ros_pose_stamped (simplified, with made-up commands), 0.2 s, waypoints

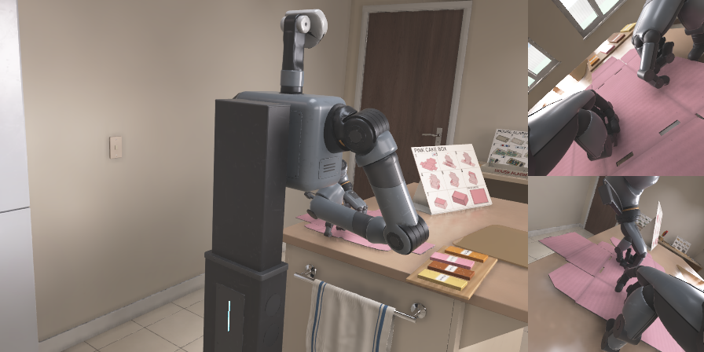R 389 31 6, 9 15 -98, 100 -2 9, 32, tips 18 13 109, 27 78 109, 6 44 75, -13 40 67. L 537 44 -4, 1 -1 -100, 2 100 -1, 0, tips 14 -48 102, 24 -43 103, 6 -43 72, -13 -40 65. Base. Camera -1009 -811 557, 74 63 -22, 65 -75 5
right_pose: {position: {x: 0.3888, y: 0.0314, z: 0.0059}, orientation: {x: -0.709, y: -0.700, z: -0.088, w: 0.022}}
right_gripper: {position: 0.0315}
right_thumb: {thumb_x: 0.0175, thumb_y: 0.0129, thumb_z: 0.1088}
right_index: {index_x: 0.0268, index_y: 0.0782, index_z: 0.1092}
right_middle: {middle_x: 0.0056, middle_y: 0.0436, middle_z: 0.0745}
right_ring: {ring_x: -0.0131, ring_y: 0.0403, ring_z: 0.0667}
left_pose: {position: {x: 0.5373, y: 0.0443, z: -0.0037}, orientation: {x: 0.008, y: 1.000, z: -0.007, w: 0.003}}
left_gripper: {position: 0.0000}
left_thumb: {thumb_x: 0.0136, thumb_y: -0.0484, thumb_z: 0.1016}
left_index: {index_x: 0.0237, index_y: -0.0427, index_z: 0.1029}
left_middle: {middle_x: 0.0056, middle_y: -0.0432, middle_z: 0.0717}
left_ring: {ring_x: -0.0131, ring_y: -0.0401, ring_z: 0.0649}
base: {forward: 0.0000, left: 0.0000, turn_left: 0.000}

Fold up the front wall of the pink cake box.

right_pose: {position: {x: 0.3968, y: 0.0314, z: 0.0118}, orientation: {x: -0.709, y: -0.699, z: -0.087, w: 0.022}}
right_gripper: {position: 0.0297}
right_thumb: {thumb_x: 0.0176, thumb_y: 0.0142, thumb_z: 0.1083}
right_index: {index_x: 0.0275, index_y: 0.0784, index_z: 0.1091}
right_middle: {middle_x: 0.0056, middle_y: 0.0436, middle_z: 0.0747}
right_ring: {ring_x: -0.0132, ring_y: 0.0403, ring_z: 0.0668}
left_pose: {position: {x: 0.5360, y: 0.0471, z: -0.0238}, orientation: {x: 0.006, y: 1.000, z: 0.001, w: -0.003}}
left_thumb: {thumb_x: 0.0169, thumb_y: -0.0438, thumb_z: 0.1064}
left_index: {index_x: 0.0237, index_y: -0.0486, index_z: 0.1077}
left_middle: {middle_x: 0.0056, middle_y: -0.0435, middle_z: 0.0732}
left_ring: {ring_x: -0.0133, ring_y: -0.0401, ring_z: 0.0641}
